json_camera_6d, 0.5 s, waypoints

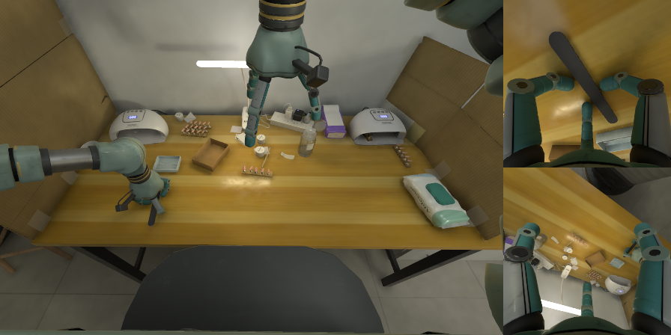R 39 -102 411, 0 63 78, -100 -1 1, 142, tips 0 -82 147, 71 41 147, -71 41 147. L -309 117 719, 0 63 78, -100 6 -5, 42, tips 0 29 132, 26 -14 132, -25 -14 132. Camera 632, 0 -63 -78
{"right": {"position": [0.039, -0.102, 0.411], "rotation": [-0.010, 0.778, -0.628, -1.000, -0.008, 0.007], "gripper": 0.142, "thumb": [0.000, -0.082, 0.147], "index": [0.071, 0.041, 0.147], "middle": [-0.071, 0.041, 0.147]}, "left": {"position": [-0.309, 0.117, 0.719], "rotation": [0.081, 0.776, -0.626, -0.997, 0.062, -0.052], "gripper": 0.042, "thumb": [0.000, 0.029, 0.132], "index": [0.026, -0.014, 0.132], "middle": [-0.025, -0.014, 0.132]}}

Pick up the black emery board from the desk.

{"right": {"position": [0.039, -0.102, 0.411], "rotation": [-0.009, 0.778, -0.628, -1.000, -0.006, 0.006], "gripper": 0.142, "thumb": [0.000, -0.082, 0.147], "index": [0.071, 0.041, 0.147], "middle": [-0.071, 0.041, 0.147]}, "left": {"position": [-0.309, 0.120, 0.721], "rotation": [0.080, 0.774, -0.628, -0.997, 0.061, -0.052], "gripper": 0.027, "thumb": [0.000, 0.023, 0.133], "index": [0.018, -0.011, 0.132], "middle": [-0.018, -0.011, 0.132]}}
